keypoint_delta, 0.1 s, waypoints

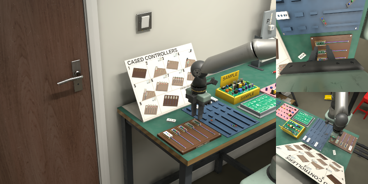R 249 799 1340, 1 100 0, 58 0 -81, 28. Camera 857, -1 45 89, 100 2 0

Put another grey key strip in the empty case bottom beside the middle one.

R516501506498499484483501513
